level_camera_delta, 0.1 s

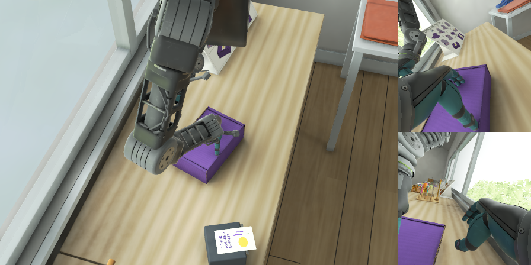R -135 1329 1105, -8 83 -55, -69 -44 -57, 50, tips 16 14 124, 21 79 126, 4 79 125, -13 80 122. L 27 1369 1054, 7 100 2, 2 2 -100, 93, tips 13 8 124, 21 -99 125, 4 -100 125, -13 -99 122. Base. Camera 1455, -2 78 62, 100 2 0

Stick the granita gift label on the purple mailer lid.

R496495504500500500500t500500500i500500500r500500500 L498505500493502500490t496490501i500500500m500502500r500500500 B500500500
